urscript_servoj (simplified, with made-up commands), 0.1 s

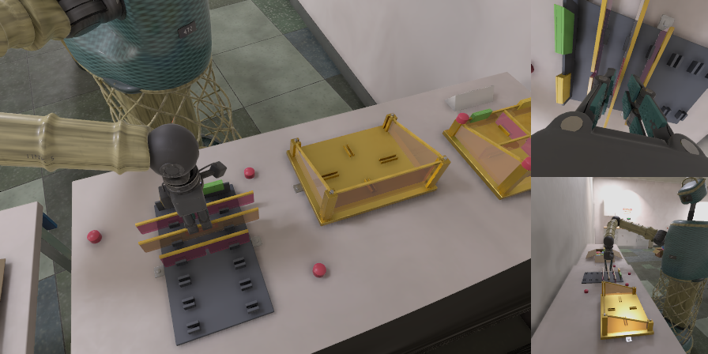R joints 127 64 44 123 -83 -72 -9, 601 -339 87, 0 0 -100, 87 -48 0, 23. Torso joints 653. Base. Camera 953 -491 736, -40 42 -82, 74 68 -1
servoj([2.2153, 1.1098, 0.7718, 2.1468, -1.4507, -1.2518, -0.1581])
rq_move(203)
set_torso([0.653])
set_base([0.000, 0.000, 0.0000])

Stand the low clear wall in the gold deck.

servoj([2.2156, 1.1089, 0.7720, 2.1459, -1.4490, -1.2513, -0.1515])
set_base([0.000, 0.000, 0.0001])
